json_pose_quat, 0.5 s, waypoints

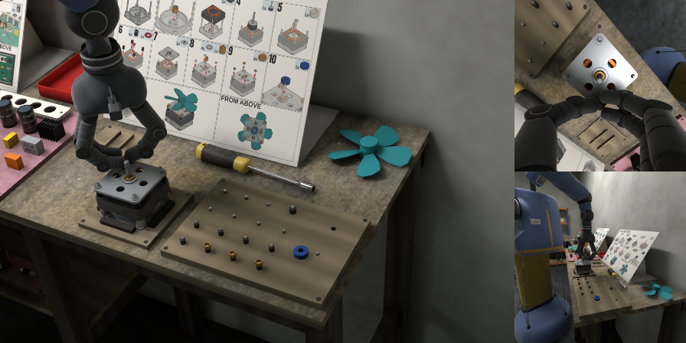R 601 50 63, -1 0 -100, -99 -15 1, 1, tips 0 -13 159, 15 8 160, -15 12 161. Camera 787 -917 766, 2 79 -62, 99 -9 -7
{"arm": {"position": [0.601, 0.050, 0.063], "rotation": [0.004, 0.758, -0.652, -0.002], "gripper": 0.001, "thumb": [0.000, -0.013, 0.159], "index": [0.015, 0.008, 0.160], "middle": [-0.015, 0.012, 0.161]}}

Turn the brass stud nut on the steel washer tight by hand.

{"arm": {"position": [0.597, 0.050, 0.062], "rotation": [0.002, 0.548, -0.836, 0.003], "gripper": 0.000, "thumb": [0.000, 0.005, 0.147], "index": [0.015, -0.004, 0.152], "middle": [-0.015, -0.005, 0.151]}}
